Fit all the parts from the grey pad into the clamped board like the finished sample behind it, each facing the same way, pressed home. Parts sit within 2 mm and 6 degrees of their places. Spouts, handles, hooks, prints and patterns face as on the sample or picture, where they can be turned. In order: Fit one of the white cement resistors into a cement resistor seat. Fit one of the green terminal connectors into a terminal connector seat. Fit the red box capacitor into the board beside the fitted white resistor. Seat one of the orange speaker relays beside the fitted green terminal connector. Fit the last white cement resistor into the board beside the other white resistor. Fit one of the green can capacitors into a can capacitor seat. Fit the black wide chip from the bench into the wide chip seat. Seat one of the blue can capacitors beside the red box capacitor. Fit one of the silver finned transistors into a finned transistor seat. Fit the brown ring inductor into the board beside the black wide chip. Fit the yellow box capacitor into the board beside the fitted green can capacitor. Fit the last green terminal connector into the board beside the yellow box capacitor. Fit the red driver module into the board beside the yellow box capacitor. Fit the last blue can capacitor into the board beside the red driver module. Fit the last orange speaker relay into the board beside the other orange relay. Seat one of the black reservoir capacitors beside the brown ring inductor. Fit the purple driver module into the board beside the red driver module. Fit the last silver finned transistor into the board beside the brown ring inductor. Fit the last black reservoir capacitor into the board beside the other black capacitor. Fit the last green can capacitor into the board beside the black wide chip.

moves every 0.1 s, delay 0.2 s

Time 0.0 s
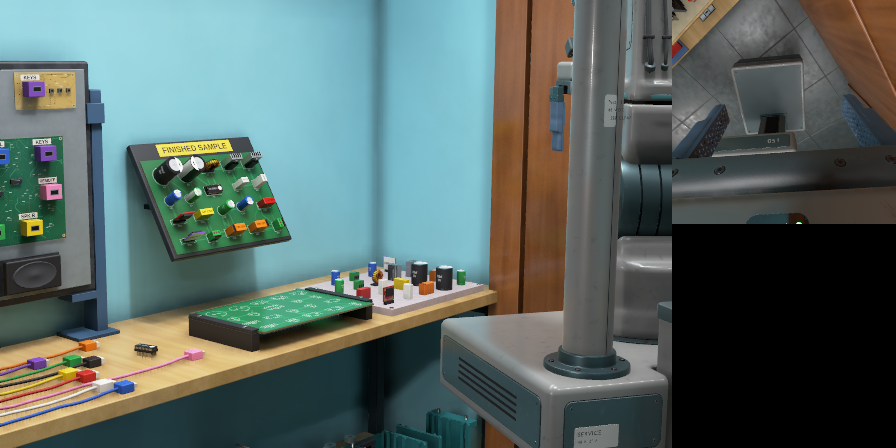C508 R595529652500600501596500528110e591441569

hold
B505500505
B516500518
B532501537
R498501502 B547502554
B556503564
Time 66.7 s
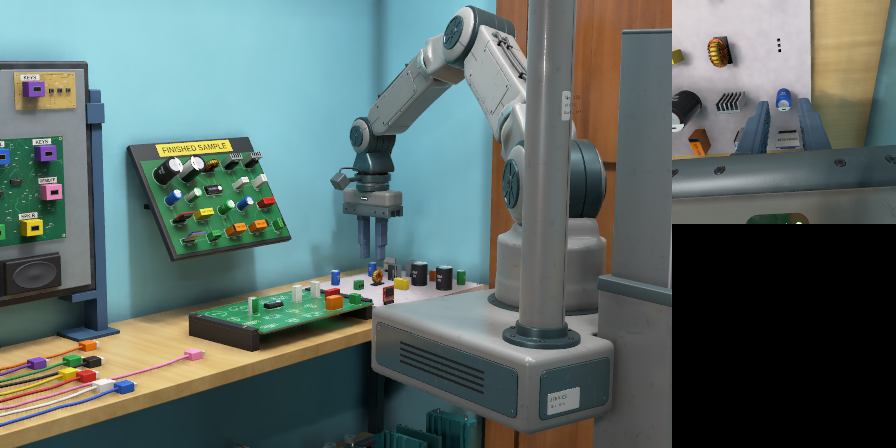C508 R515589746500600500425500566027e555489680

R500504499
R500509499
R500513499
R500513500
R500510500
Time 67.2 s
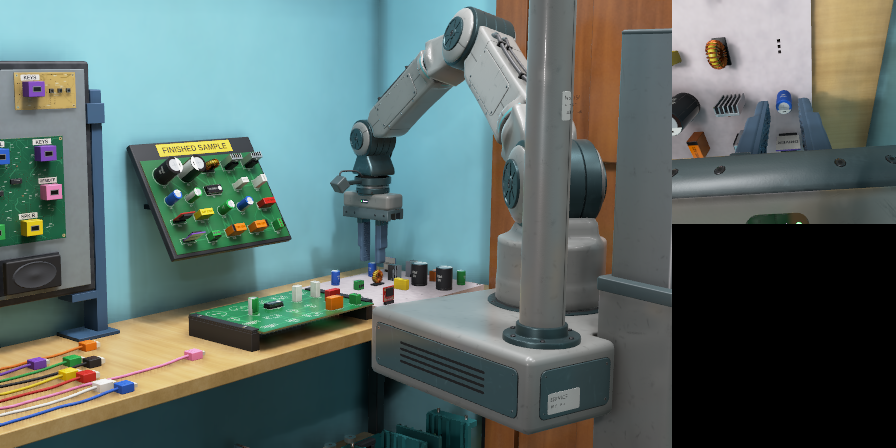C508 R515591746500600500426500567027e554490680

R500506500
hold
hold
R501500500500500500473
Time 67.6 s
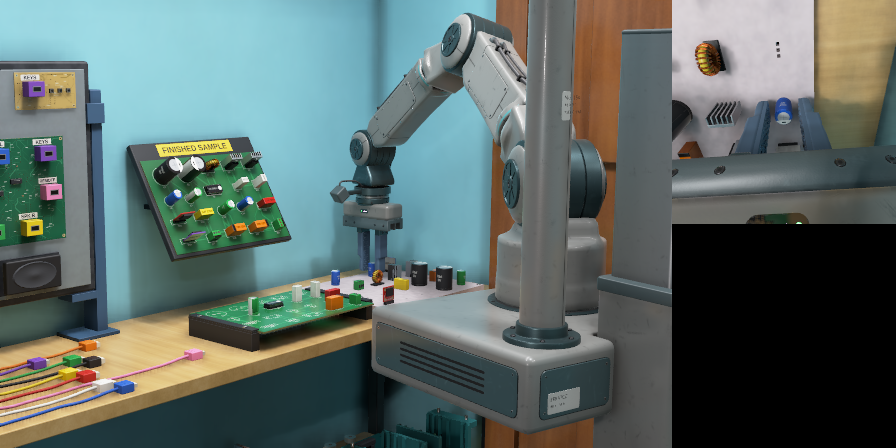C508 R515595746500600500426500567027e554492681

hold
hold
hold
R499498500
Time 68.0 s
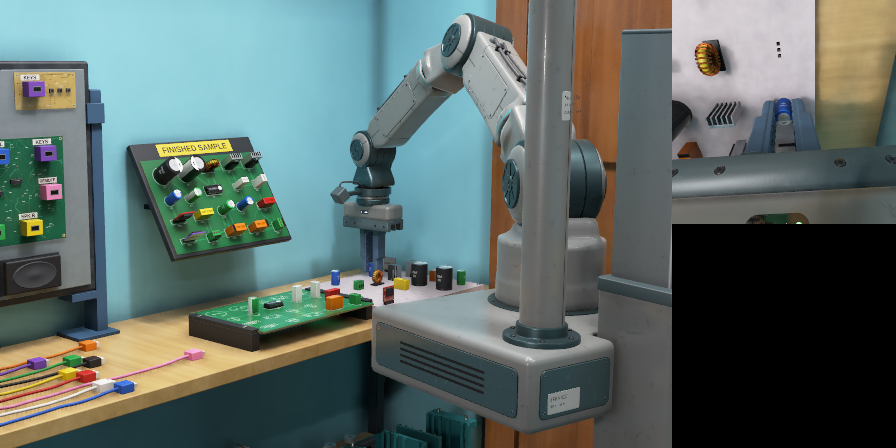C508 R515595746500600500426500567014e554492681

R500492500
R500485500
R500476499500501500500
R498469497500503500500
R496466490499508500500
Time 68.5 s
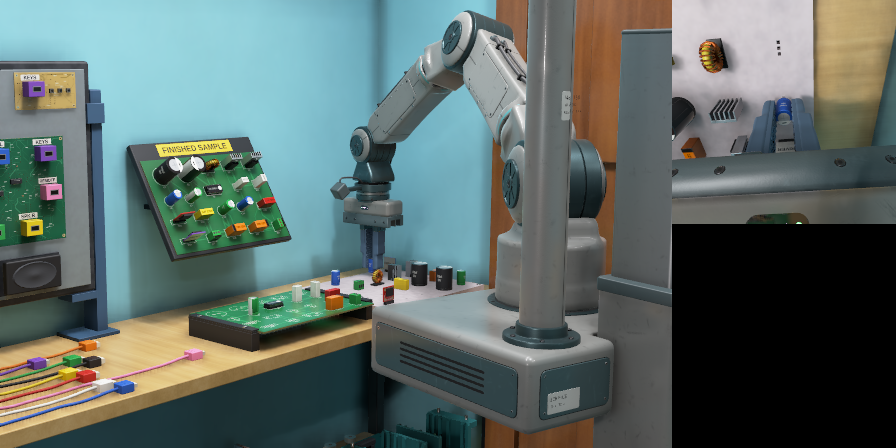C508 R515592746500600500426500567014e554490680

R493470481499514500500
R491480472500518500500
R488489465500520500500
R487496462500520500500
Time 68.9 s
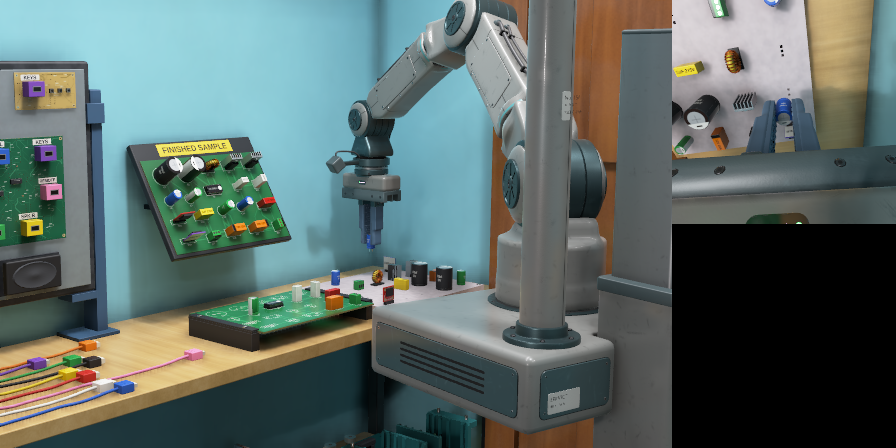C508 R513579740500600500436500577014e554479673

R487499462500520500500
R487500462500520499500
R487500461499520499500
R487500461499520500500
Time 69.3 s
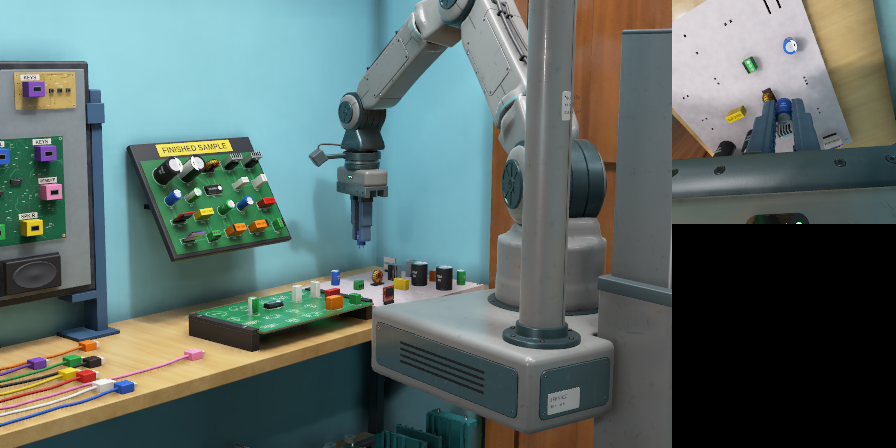C508 R508577725500600500460499592014e550470663

R487500462500520500500
R487499462500519500500
R486499461500519500500
R487500461500520500500
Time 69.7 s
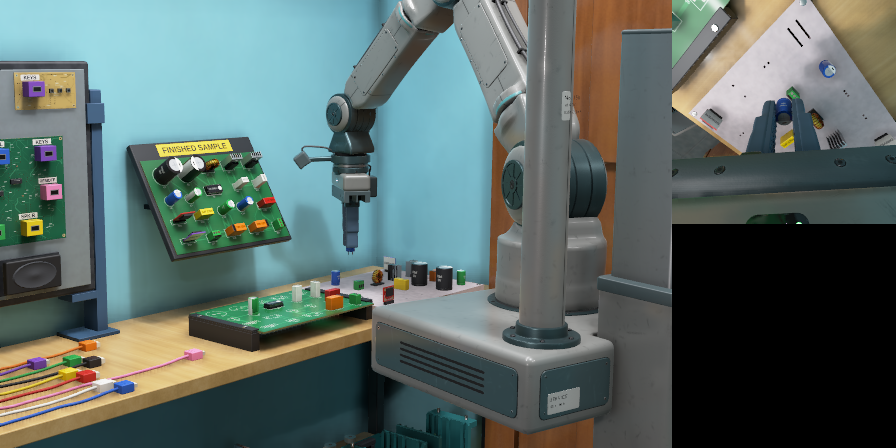C508 R502577709500600500488500599014e545463654

R487500461500520500500
R487500462500520500500
R486500462500520500500
R487500462500520499500
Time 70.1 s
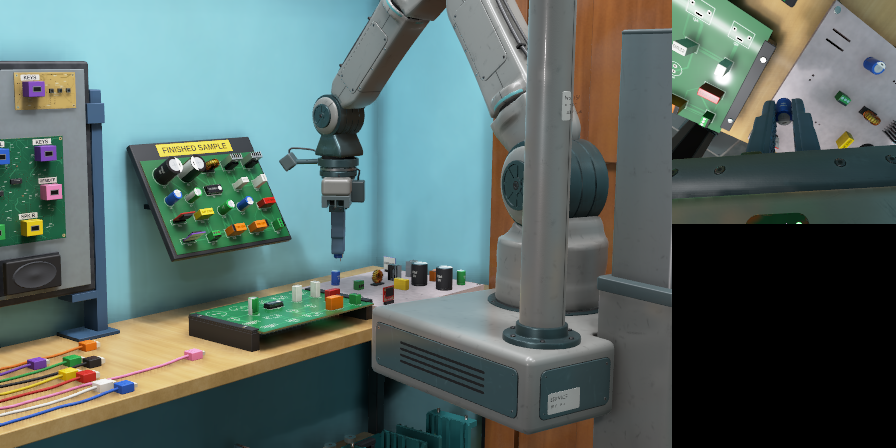C508 R497577695500600500512500599014e542459647

R487500461499520499500
R487505462499520500500
R487511463500520500500
R489517469500519500500
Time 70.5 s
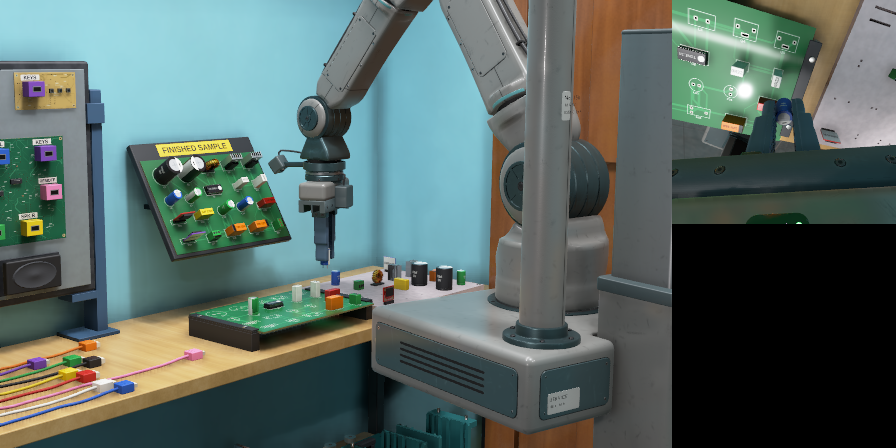C508 R492577679500600500540500592014e537456638

R491521476500517500500
R496520486500511500500
R498515493500506500500
R500508498
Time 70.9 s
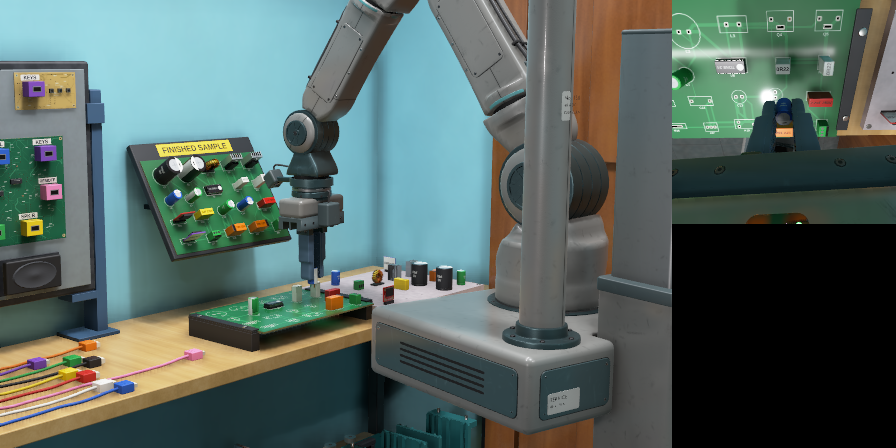C508 R487583666500600500563500578014e531456633

hold
R500500500
hold
hold
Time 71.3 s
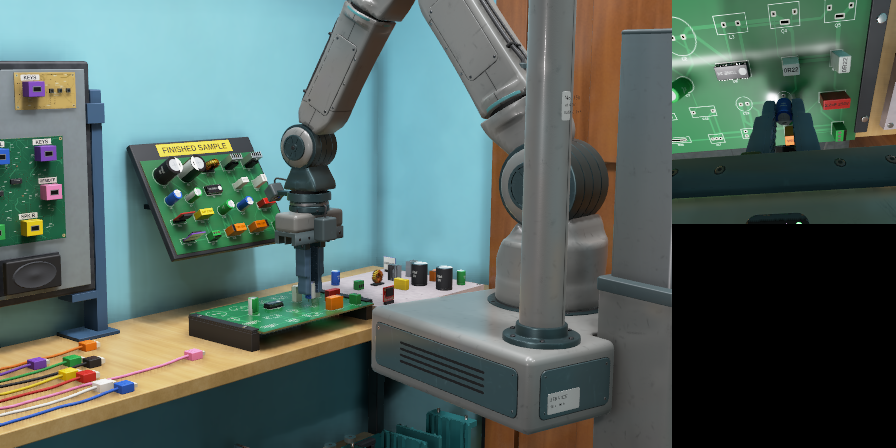C508 R487588664500600500567500574014e528458634

R500502500
R500504500
R500505500
R500506500
R501508500
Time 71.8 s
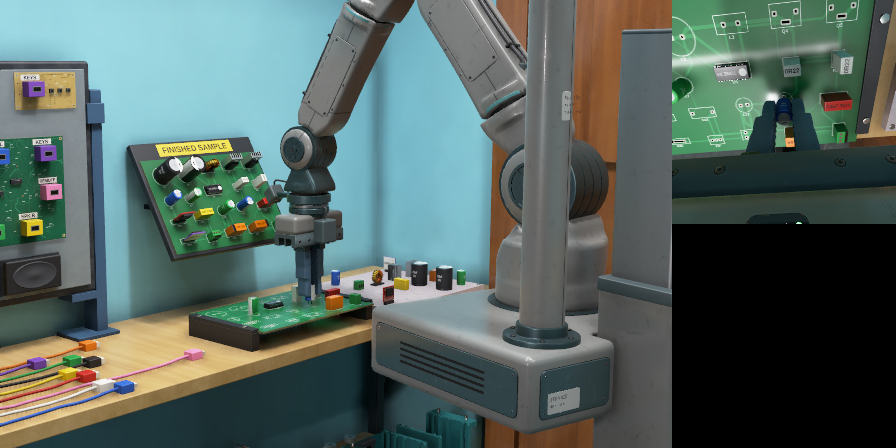C508 R487589664500600500567500574014e527459634

R500510500
R500511500
R500511500
R500511500
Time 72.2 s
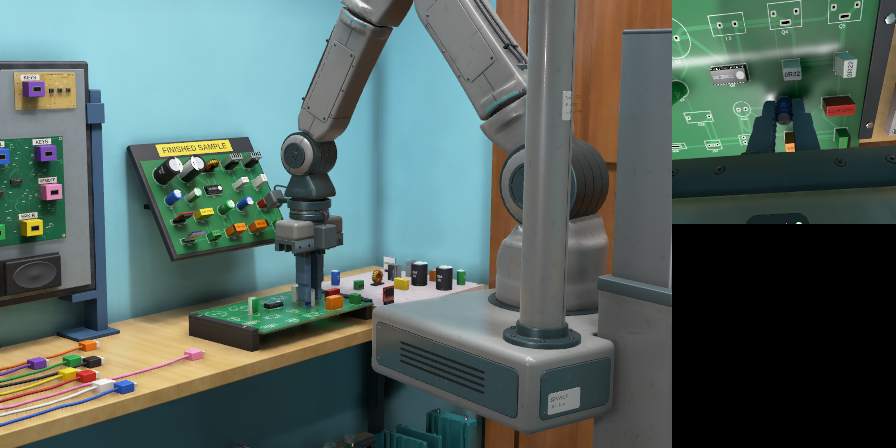C508 R487591664500600500567500574014e526459635

R500510500
R500507500
R500503500
R500500500
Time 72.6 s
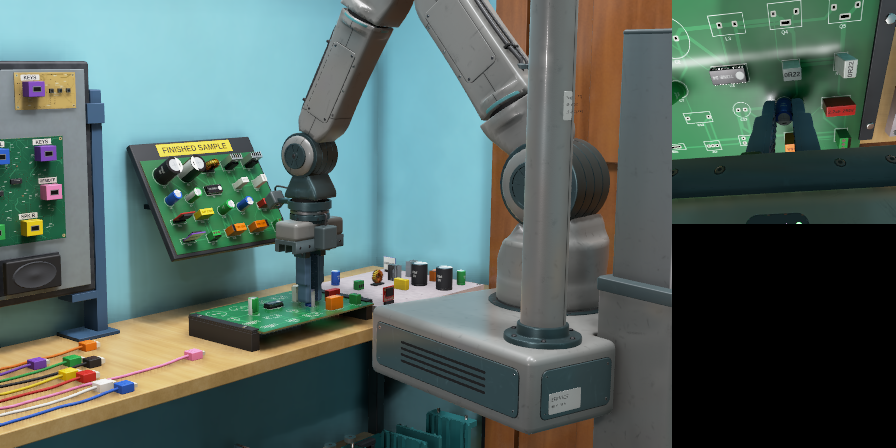C508 R487591664499600500567500574014e526460636

R500498500
hold
hold
R500498500500500500510
R500498500500500500508
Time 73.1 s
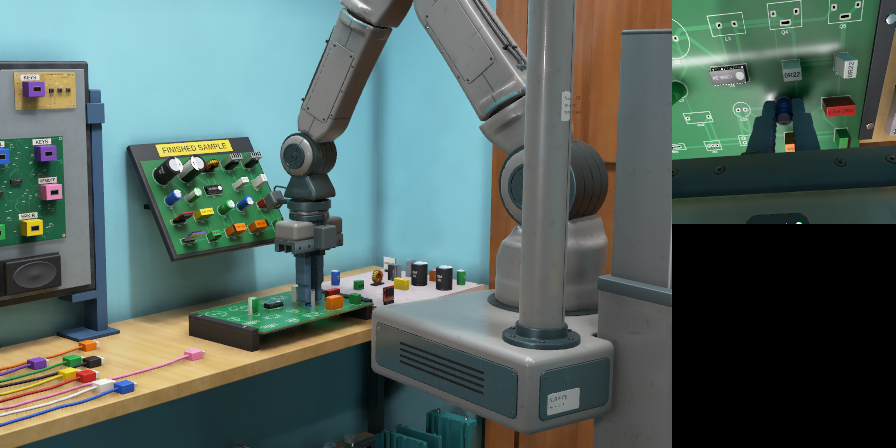C508 R487591664500600500567500574014e526460635

hold
hold
R500499500
R501493500
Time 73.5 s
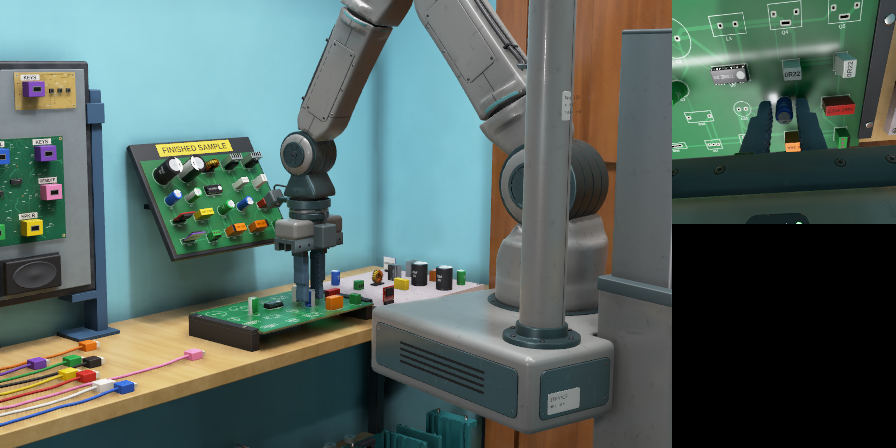C508 R487590664500600500567500574022e526459635

R501486500
R501481500
R501481502
R505487510501500501500
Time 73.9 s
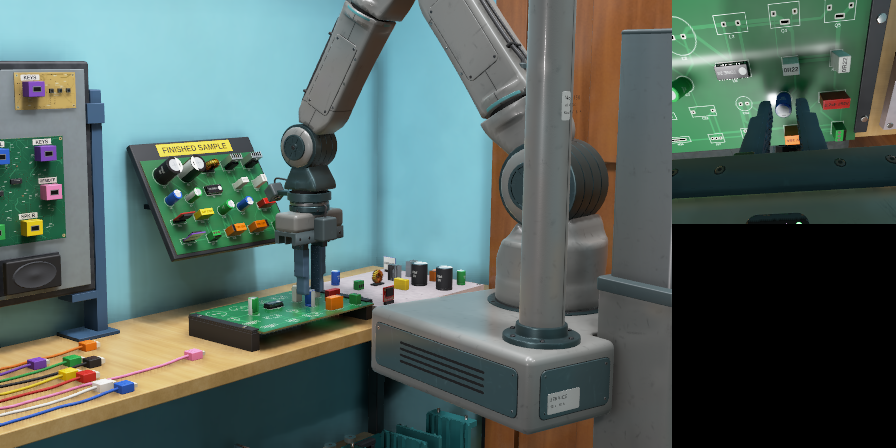C508 R487586664500600500567500574022e529457633

R511495519
R519499532501500502500
R524500542501500502513
R528500548501500502500
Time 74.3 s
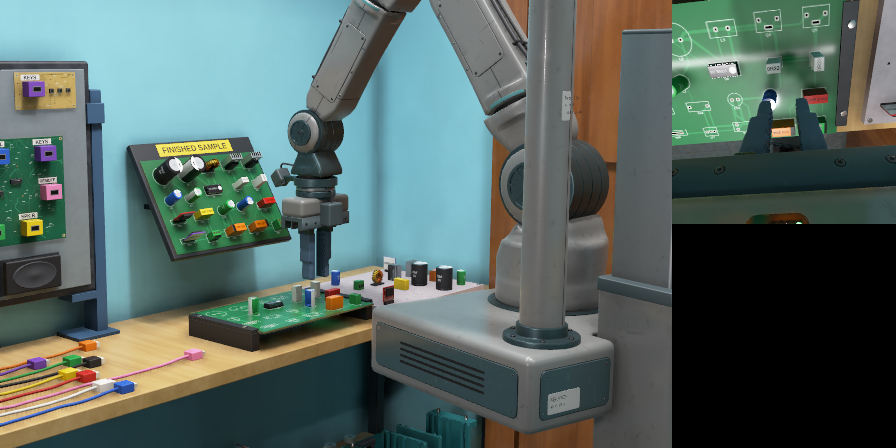C508 R491582672499600501567500575022e533456635

R528500549502500501500
R529500549502500501500
R529500549502500502500
R529500549
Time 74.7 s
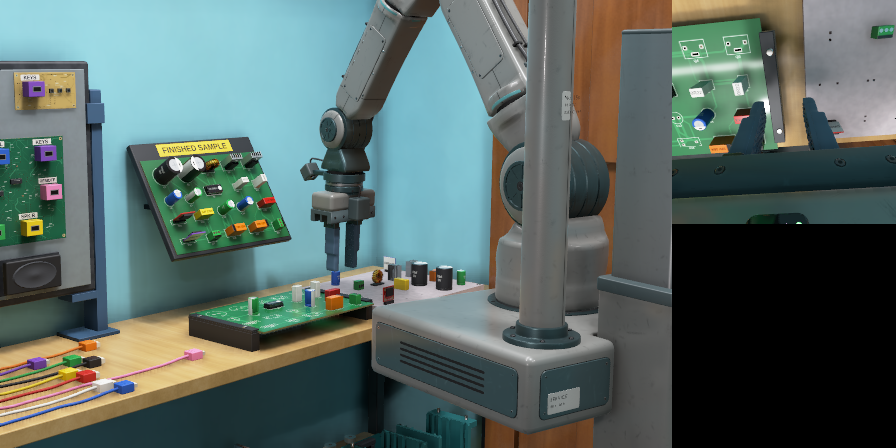C508 R501582689497600503567500575035e538457641

R528500549502500502500
R527500549
R528500549502500502500
R529500550
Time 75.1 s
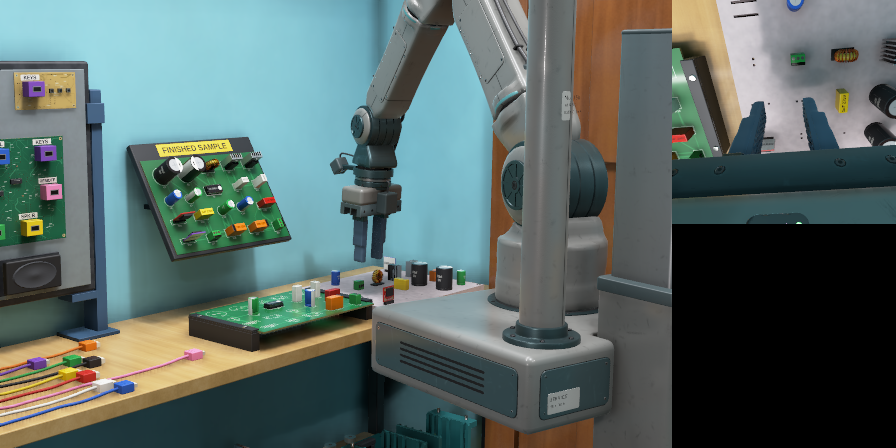C508 R513582709494600505567500575035e545461651

R529500549502500502500
R528501549502500502500
R527503547502500502500
R523508540
